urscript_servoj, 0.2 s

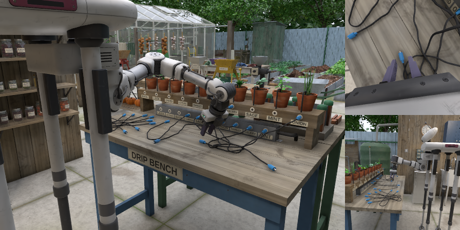R joints -22 105 102 114 -90 -102 -163, 651 -142 60, 16 48 -86, 96 -29 1, 31. Torso joints 607. Base. Camera -272 -782 438, 71 65 -26, 67 -74 -1
servoj([-0.3802, 1.8272, 1.7794, 1.9912, -1.5627, -1.7817, -2.8487])
rq_move(184)
set_torso([0.607])
set_base([0.000, 0.000, 0.0000])

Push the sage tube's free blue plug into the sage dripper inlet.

servoj([-0.3838, 1.8099, 1.7958, 1.9886, -1.5529, -1.7772, -2.8729])
